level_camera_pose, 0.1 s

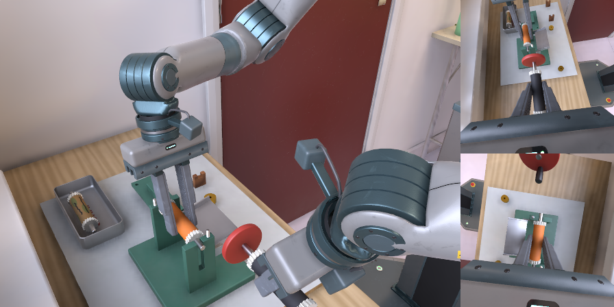R -90 533 551, 12 98 -18, -83 0 -56, 27. L 55 467 375, -28 87 40, 83 0 56, 27. Base. Camera 1428, -1 58 82, 100 1 0
R477633388512598482417500444027 L514617344472587540583500556027 B500500500

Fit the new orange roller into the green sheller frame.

R477635388512598482417500443000 L514616344472587540583500556000
